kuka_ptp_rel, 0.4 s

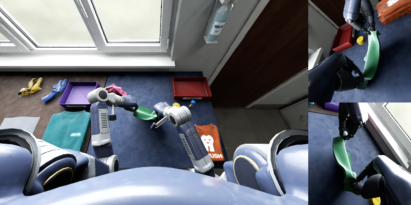R joints 1 -9 -28 117 -1 -72 -7, 353 -28 169, 0 0 -100, 85 53 0, 0, tips 17 38 124, 16 55 126, 6 45 62, -10 43 56, -22 42 51. L joints -19 5 28 105 34 -97 -68, 391 134 164, 1 0 -100, -39 92 0, 0, tips 14 -50 123, 15 -64 125, 7 -45 63, -10 -43 56, -22 -42 51. Torso joints 693. Base. Head 0 60. Camera 98 0 777, 50 0 -87, 0 -100 0

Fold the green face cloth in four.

R: PTP_REL {A1 0.98, A2 11.96, A3 1.61, A4 3.49, A5 11.38, A6 -14.90, A7 -5.87}
L: PTP_REL {A1 -0.37, A2 -0.10, A3 -0.49, A4 13.57, A5 -3.01, A6 -4.94, A7 16.12}
